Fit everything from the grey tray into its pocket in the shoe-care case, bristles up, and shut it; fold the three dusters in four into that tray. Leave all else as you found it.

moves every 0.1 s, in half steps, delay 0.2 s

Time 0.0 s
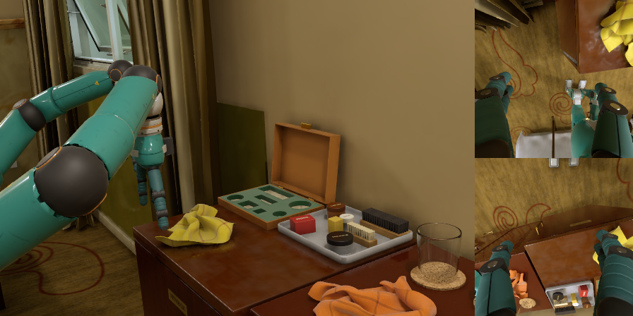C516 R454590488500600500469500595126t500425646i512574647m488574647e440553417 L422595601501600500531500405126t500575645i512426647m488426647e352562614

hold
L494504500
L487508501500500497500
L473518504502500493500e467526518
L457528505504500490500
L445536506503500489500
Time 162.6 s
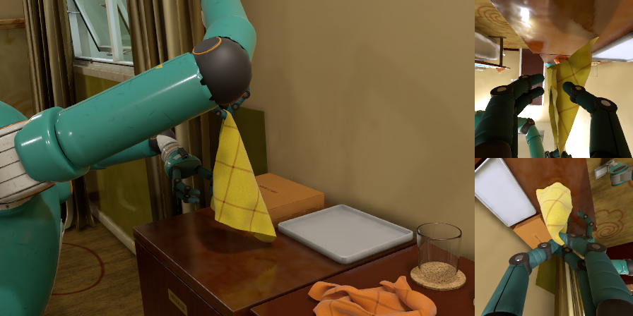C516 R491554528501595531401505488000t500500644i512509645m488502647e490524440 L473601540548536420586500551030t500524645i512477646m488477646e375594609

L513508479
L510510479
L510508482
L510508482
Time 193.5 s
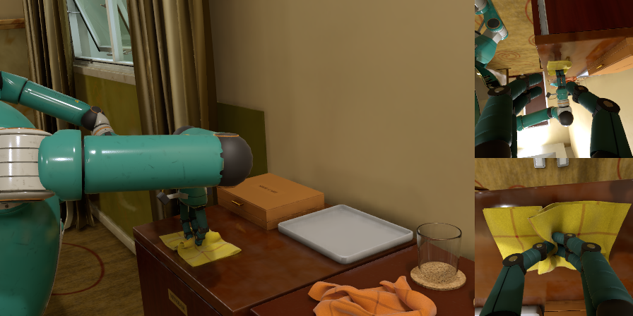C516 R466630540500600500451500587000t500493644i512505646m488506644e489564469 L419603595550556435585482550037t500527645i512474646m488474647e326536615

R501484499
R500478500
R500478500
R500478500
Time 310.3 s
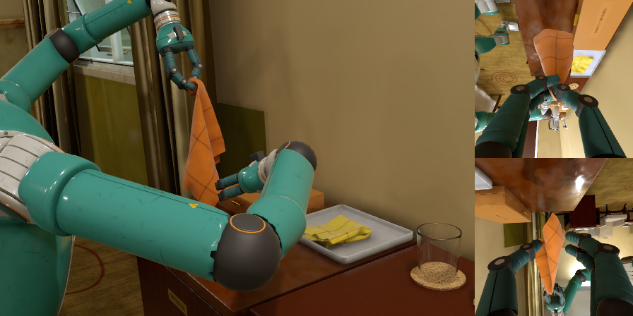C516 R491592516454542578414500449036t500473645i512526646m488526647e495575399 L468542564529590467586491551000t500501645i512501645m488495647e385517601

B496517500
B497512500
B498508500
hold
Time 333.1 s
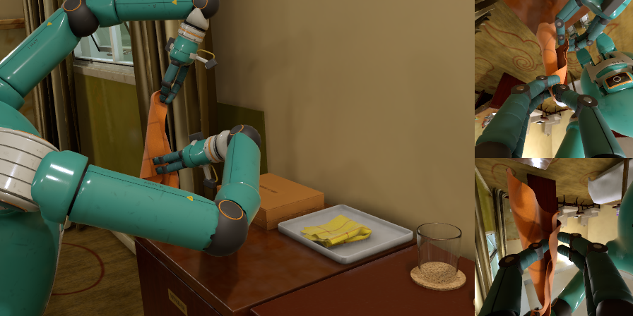C516 R449587555417528549449500414008t500487645i512512647m488512647e485589456 L453549566453588500485491402000t500500644i512501645m488495647e406500577

Rt500505500i500494500m500494500
Rt500505500i500494500m500494500
Rt500506500i500493499m500493499
Rt500503499i500497499m500496498
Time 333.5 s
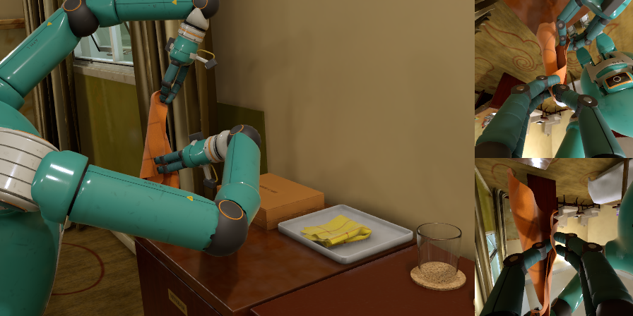C516 R449587555417528549449500414000t500491646i512507648m488507648e485589456 L453549566453588500485491402000t500500644i512501645m488495647e406500577

Rt500515492i500487494m500486493
Rt500527484i500478488m500477487
Rt500533478i500472484m500471484
Ri500474485m500472484
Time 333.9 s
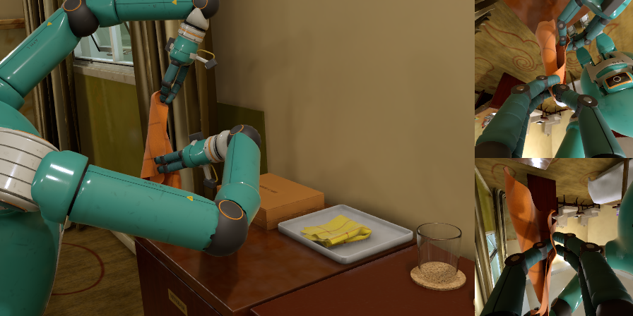C516 R449587555417528549449500414000t500492646i512505648m488506648e485589456 L453549566453588500485491402000t500500644i512501645m488495647e406500577

hold
hold
hold
hold
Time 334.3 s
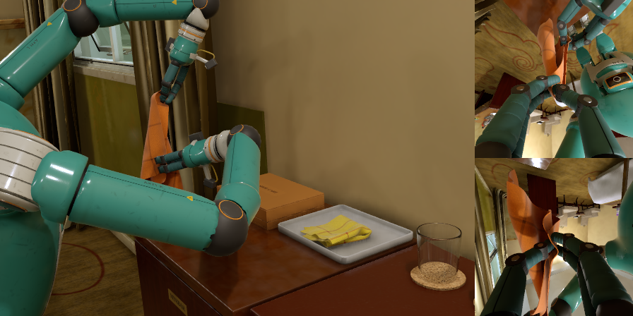C516 R449587555417528549449500414000t500493645i512504647m488504647e485589456 L453549566453588500485492402000t500500644i512501645m488495647e406500577

hold
hold
hold
hold
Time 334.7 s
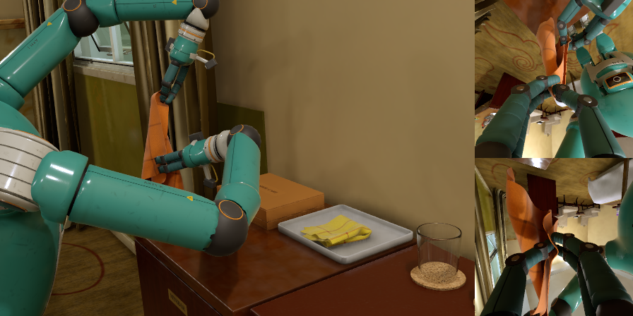C516 R449587555417528549449500414000t500493645i512504647m488504647e485589456 L453549566453588500485491402000t500500644i512501645m488495647e406500577

hold
hold
hold
hold
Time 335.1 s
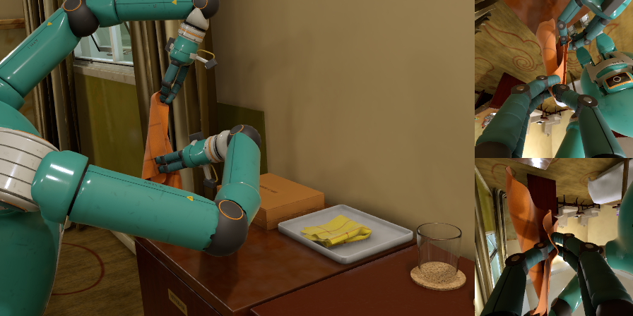C516 R449587555417528549449500414000t500493645i512504647m488504647e485589456 L453549566453588500485491402000t500500644i512501645m488495647e406500577

hold
hold
hold
hold
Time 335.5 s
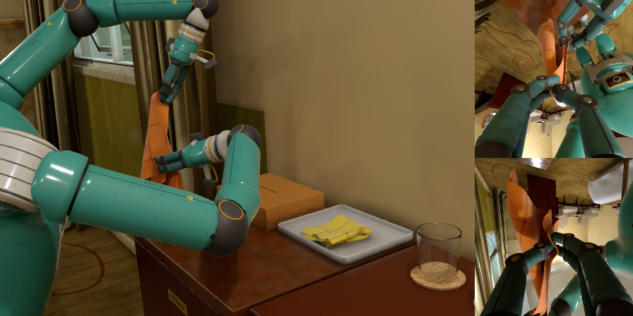C516 R449587555417528549449500414000t500493645i512504647m488504647e485589456 L453549566453588500485492402000t500500644i512501645m488495647e406500577

hold
hold
hold
hold
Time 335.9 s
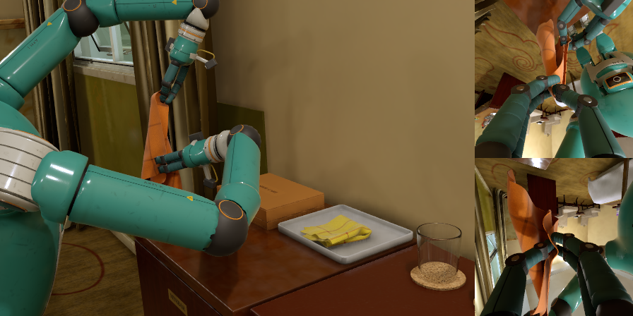C516 R449587555417528549449500414000t500493645i512504647m488504647e485589456 L453549566453588500485491402000t500500644i512501645m488495647e406500577

hold
hold
hold
hold
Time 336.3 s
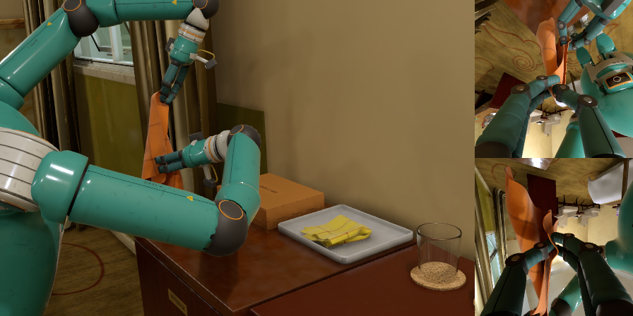C516 R449587555417528549449500414000t500493645i512504647m488504647e485589456 L453549566453588500485492402000t500500644i512501645m488495647e406500577

hold
hold
hold
hold
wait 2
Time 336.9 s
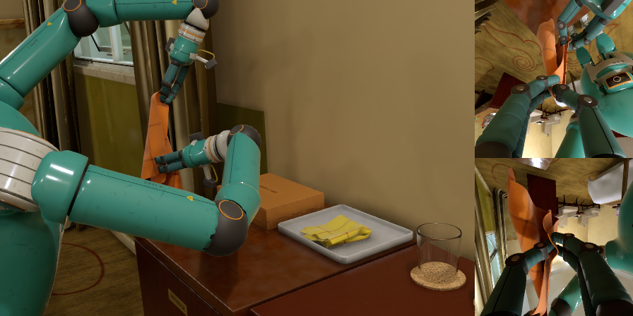C516 R449587555417528549449500414000t500493645i512504647m488504647e485589456 L453549566453588500485491402000t500500644i512501645m488495647e406500577

hold
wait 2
R501500499500502500500 L500500500500498500500
R503498497499502499500 L499500501500492500500
R503496494496504496500 L497500506501484499500
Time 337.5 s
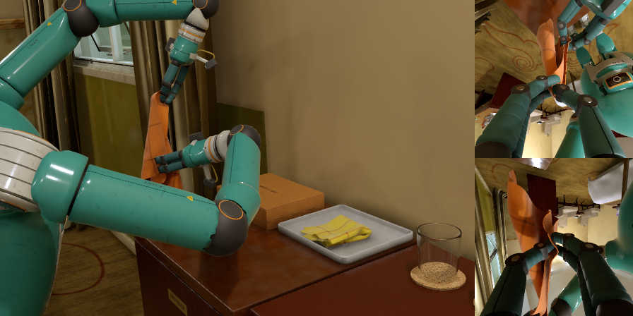C516 R449587555417528549449500414000t500493645i512504647m488504647e485589456 L453549566453588500485492401000t500500644i512501645m488495647e406500577

R503496494494506491500e513480485 L494500508500476497500
R504496493494506491500 L491500508501472496500
R506494492493506493500 L493500510501470496500
R507494490493508493500 L493500510501468496500e477490514
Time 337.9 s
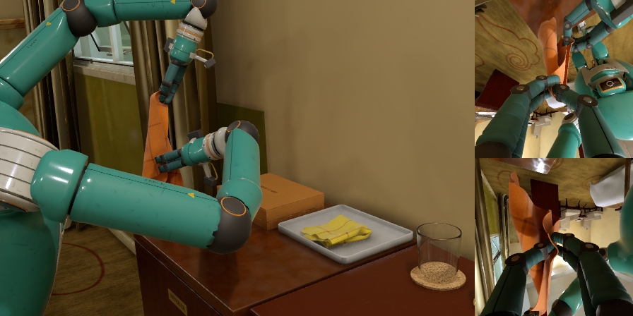C516 R450586554420532551446500416000t500493645i512504647m488504647e487587453 L452549567454589495496492400000t500500644i512501645m488495647e405499579

R509494492493508490500 L493502510501468496500
R506494492493506490500 L491502508501468496500
R506494492494506491500 L493500510501468496500
R506496492493508493500 L493500510501468496500
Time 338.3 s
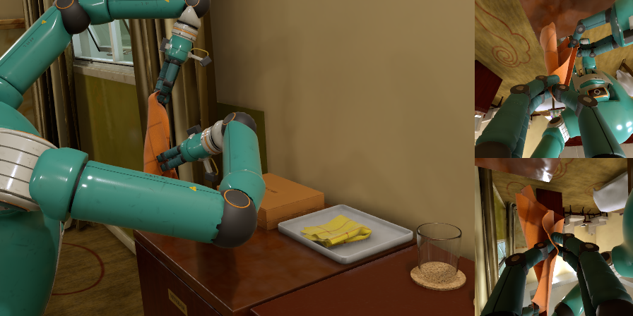C516 R452585553425539553442499419000t500493645i512504647m488504647e489583450 L450549568459590486519493402000t500499644i512501645m488496647e400498582

R506494492493508490500 L493500510501468496500
R506494492493506490500 L491500508501468496500
R506494492493506490500 L491502508503468497500e471502525
R504494493492508491500 L490504510503468497500e470504526
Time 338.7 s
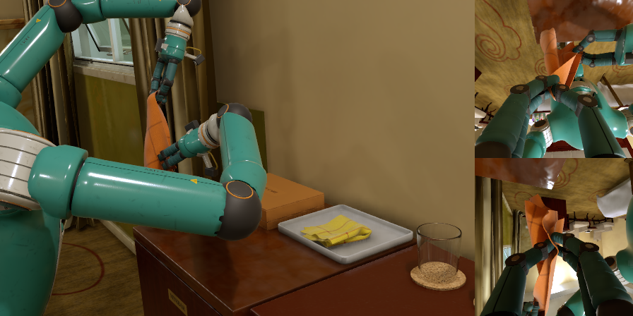C516 R453584551431547555437499422000t500494645i512504647m488504647e491579447 L449549570466591478541493409000t500499644i512500645m488496647e394496586

R504490493492508491500 L491504511503468497500e468506528
R502488493490506490500 L488504511503468497500e468506528
R502486493490506490500 L486504511504468499500e467504523
R500486494487506490500 L486506511504468499500e467506523
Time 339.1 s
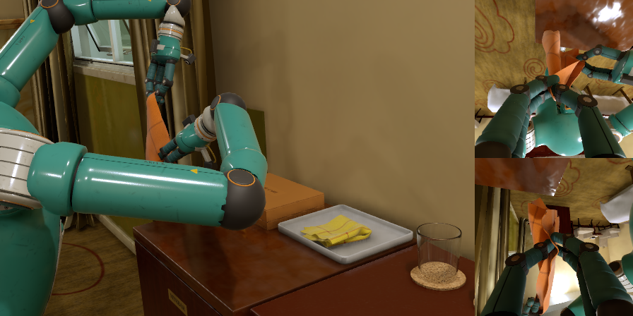C516 R454583549438555556433500426000t500494645i512504647m488504647e493574446 L447550572475593472563494423000t500499644i512500645m488496646e388497591

R500486494487506490500 L487506510504468499500e468510525
R500484494489508488500 L487506512504468499500
R500486494489508488500 L487508512504468499500e467508521
R500484494489506488500 L487506510504468499500e468512522
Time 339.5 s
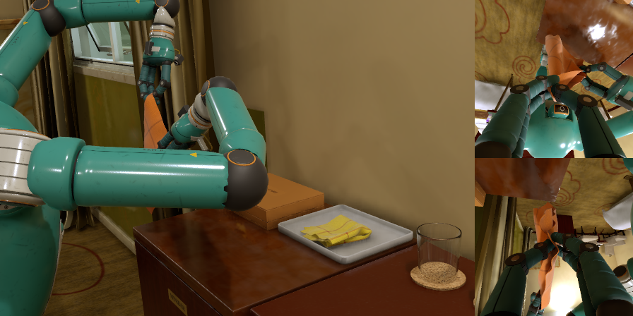C516 R455580548444563554430499429000t500494645i512504647m488503647e494566446 L444551574482594470578495437000t500499644i512500645m488496646e381498597

R500486494489506488500 L486508511506468500500e470516524
R499486496489506491500 L486508511506468500500e468516522
R500484494489506491500t500531480 L487506510504468499500e467510518
R500486494489508488500 L486508511504468499500e469512516
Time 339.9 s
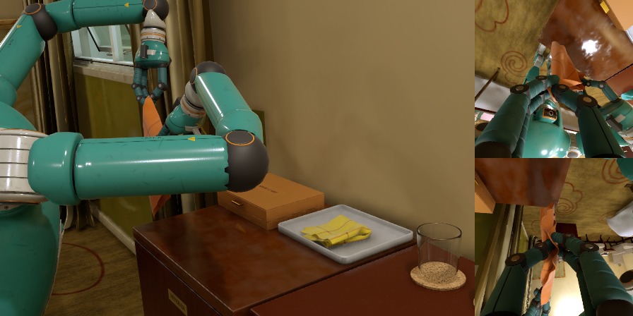C516 R455577547454573551426499433000t500494645i512503647m488503647e495559447 L441553577490595470592497460000t500499644i512500645m488496647e374501601

R500484497489508488500 L486506511504468499500e471514516
R500486497487506490500 L487508510504468501500
R500484497487506490500 L487510510504468501500
R499484499487506490500 L487512510506468503500
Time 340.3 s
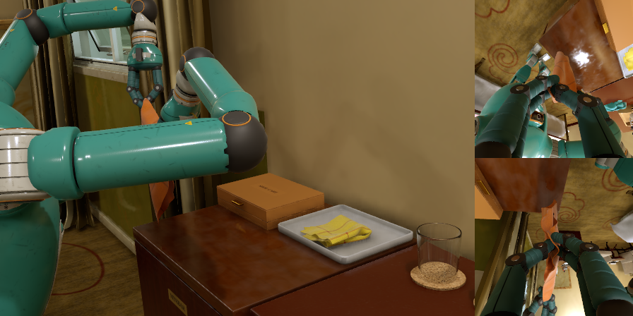C516 R455574546462580547422500437000t500494645i512503647m488503647e495552450 L439554579498596472598497482000t500499644i512500645m488496647e367504605

R499484501486506491500e494458523 L487512507506468503500e479514512
R499484501485506490500e491456525 L489512508506468503500
R500484500485506490500 L487514510504468501500
R500484500486506491500 L487512510504468501500
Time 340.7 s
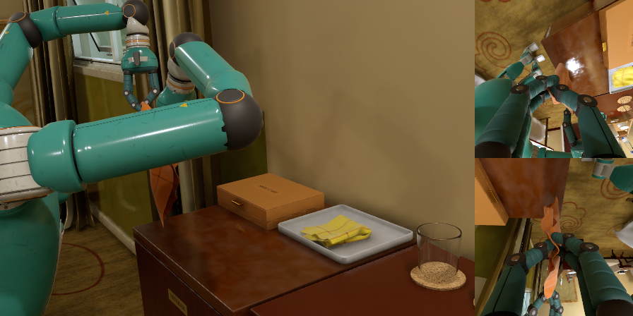C516 R455571545469586541420499440000t500494645i512503647m488503647e494544454 L437557580502597475600498503000t500499644i512501645m488496647e362505607

R500484500486506491500 L487512510506468503500
R500484500487506490500 L487514510506468503500e484514510
R501484499487506490500 L487514510506468503500
R501484499486506491500 L486514511504470504500
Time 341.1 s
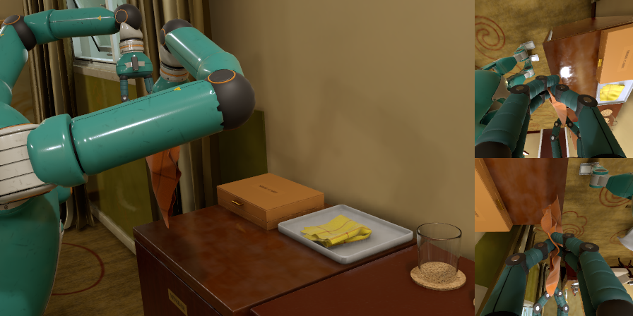C516 R455567546478592532417499444000t500494645i512503647m488503647e492537460 L434560582507598479596500529000t500499644i512501645m488497646e357507608

R503488497486506491500 L487512510504472504500i500518489
R504490496490506493500 L490510510506478503500
R504494496493504496500 L493506510504486501500
L494504508
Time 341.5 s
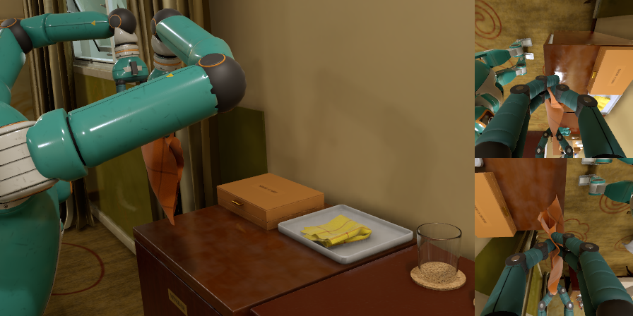C516 R454564546485596524415500448000t500494645i512503647m488504648e489531465 L432562583509598483588500548000t500499644i512501644m488496647e354509610

hold
hold
hold
hold
